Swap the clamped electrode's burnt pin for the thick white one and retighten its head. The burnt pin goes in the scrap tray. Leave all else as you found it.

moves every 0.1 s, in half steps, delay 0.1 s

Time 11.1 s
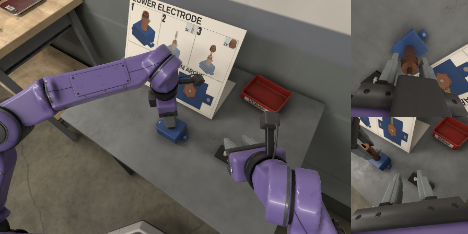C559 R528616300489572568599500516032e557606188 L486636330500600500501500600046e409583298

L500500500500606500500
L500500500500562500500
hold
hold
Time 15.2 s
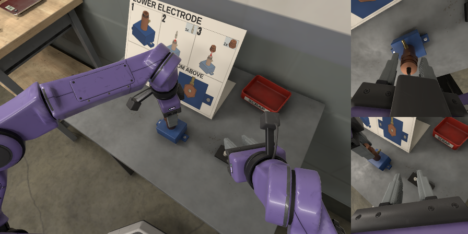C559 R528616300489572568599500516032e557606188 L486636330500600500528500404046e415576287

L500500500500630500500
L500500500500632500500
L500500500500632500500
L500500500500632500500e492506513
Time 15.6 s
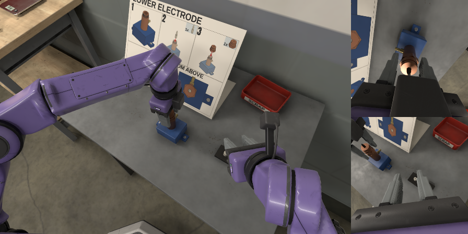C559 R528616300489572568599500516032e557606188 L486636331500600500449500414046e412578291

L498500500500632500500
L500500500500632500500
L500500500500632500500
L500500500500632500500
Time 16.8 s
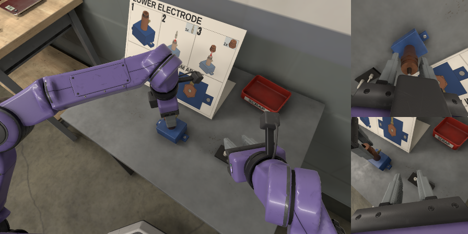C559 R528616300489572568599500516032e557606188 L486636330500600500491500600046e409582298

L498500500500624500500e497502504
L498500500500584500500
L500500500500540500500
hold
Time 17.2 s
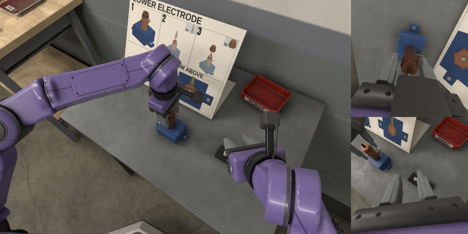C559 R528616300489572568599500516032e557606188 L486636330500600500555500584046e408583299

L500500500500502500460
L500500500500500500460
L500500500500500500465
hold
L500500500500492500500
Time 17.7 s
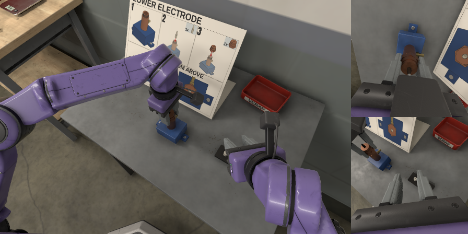C559 R528616300489572568599500516032e557606188 L486636331500600500557500582034e408583299

L500500500500452500500
L498500500500408500500
L498498500500380500500
L498498500500370500500
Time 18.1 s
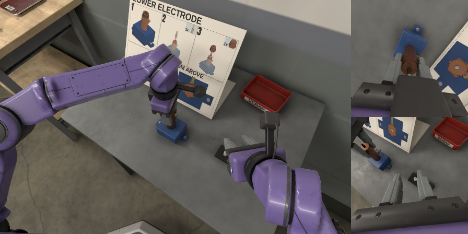C559 R528616300489572568599500516032e557606188 L486636331500600500524500597034e408583299

L498498500500368500500
L498498500500368500500e506490487
L498500500500368500500
L498500498500368500500
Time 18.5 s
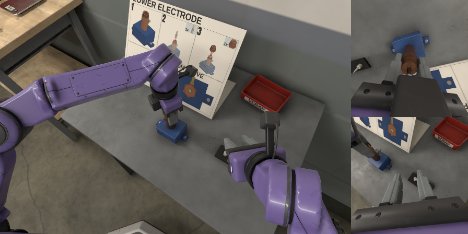C559 R528616300489572568599500516032e557606188 L486636331500600500444500583034e409582298

L500500498500368500500
L500500498500368500500
L500500498500368500500e505490485
L500500498500368500500
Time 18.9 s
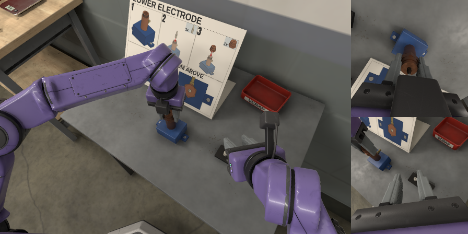C559 R528616300489572568599500516032e557606188 L486636331500600500401500514034e410581296

L500500498500368500500
L500500498500368498500
L500500498500368498500e507488481
L500500498500368500500
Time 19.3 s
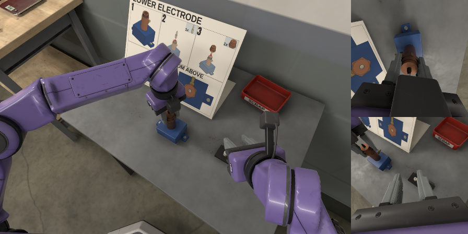C559 R528616300489572568599500516032e557606188 L486636331500600500424500435034e411579293

L500500498500368500500
L500500498500368500500
L500500498500370500500
L500500500500376500500
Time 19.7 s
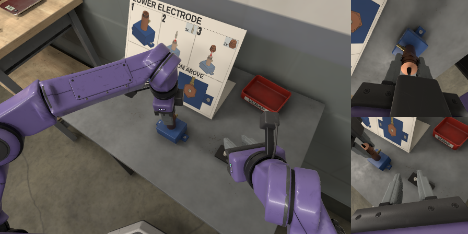C559 R528616300489572568599500516032e557606188 L486636331500600500497500400034e413577290

L500500500500414500500
hold
hold
hold
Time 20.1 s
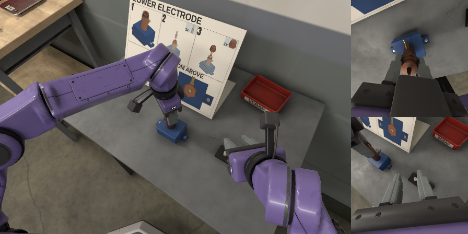C559 R528616300489572568599500516032e557606188 L486636331500600500543500410034e414576287

hold
L500500500500500500514
L500500500500500500512
hold
hold
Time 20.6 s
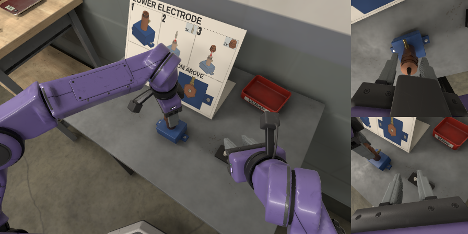C559 R528616300489572568599500516032e557606188 L486636331500600500543500410046e414576287

L500498500500524500500
L500498500500570500500e497502506
L500500500500608500500
L500500500500626500500
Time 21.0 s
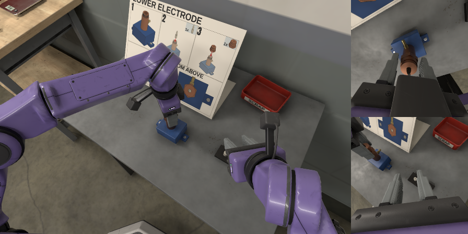C559 R528616300489572568599500516032e557606188 L486636331500600500528500404046e414577288

L500500500500630500500
L500500500500632500500
L500500500500632500500
L500500500500632500500
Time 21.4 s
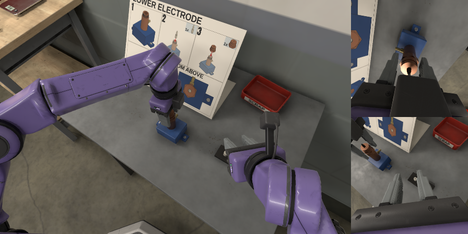C559 R528616300489572568599500516032e557606188 L486636331500600500449500414046e412578291

L500500500500632500500e492506511
L500500500500632500500
L498500500500632500500
L500500500500632498500
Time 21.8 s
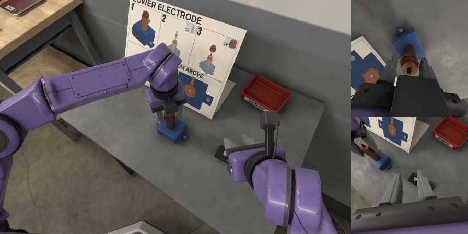C559 R528616300489572568599500516032e557606188 L486636330500600500402500480046e411580294

L500500500500632498500
L500500500500632500500
L500500500500632500500e497504506
L500500500500632500500
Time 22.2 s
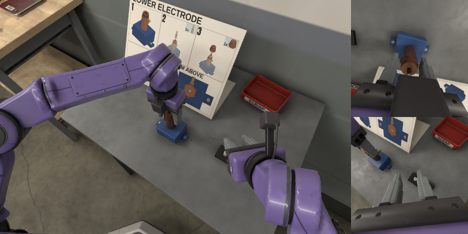C559 R528616300489572568599500516032e557606188 L486636330500600500420500560046e409581297

L500500500500632500500
L498500500500632500500
L500500502500630500500
L500500500500630500500
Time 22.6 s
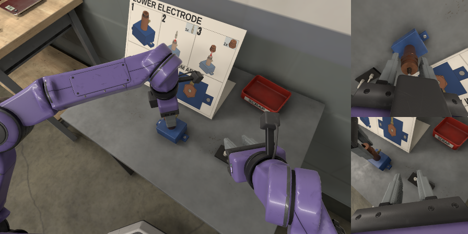C559 R528616300489572568599500516032e557606188 L486636330500600500491500600046e409582298

L500498500500606500500
L500500498500564500500
L500500500
hold
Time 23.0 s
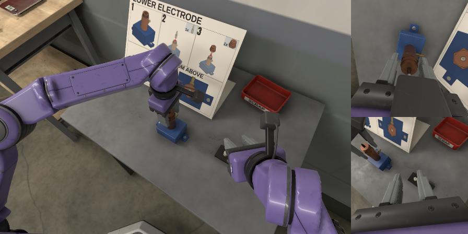C559 R528616300489572568599500516032e557606188 L486636331500600500555500584046e408584300

L500500500500500500460
L500500500500498500460
L500500500500498500465
hold
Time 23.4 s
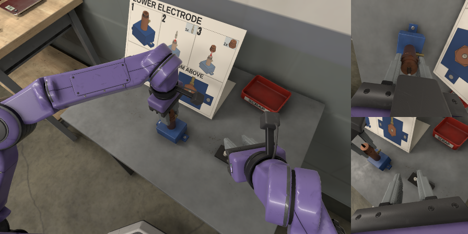C559 R528616300489572568599500516032e557606188 L486636331500600500557500582035e408584300

L500500500500476500500
L500500500500432500500e501494492
L500500500500392500500
L500500500500372500500
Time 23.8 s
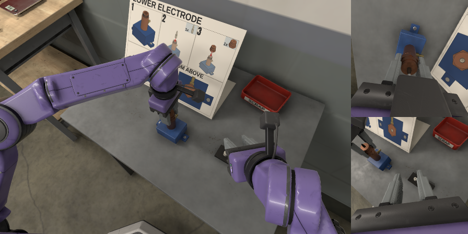C559 R528616300489572568599500516032e557606188 L486636331500600500542500591034e408583299

L500500500500368500500
L498500500500368500500
L498500500500368500500e502490488
L498500500500368500500
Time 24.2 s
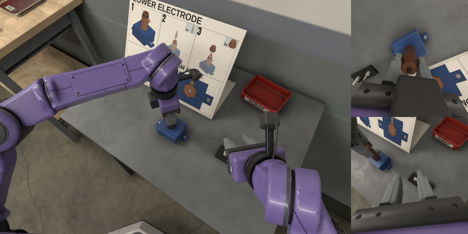C559 R528616300489572568599500516032e557606188 L486636331500600500463500593034e409582298

L500500498500368500500
L500500498500368500500
L500500498500368500500
L500500498500368500500e505488485
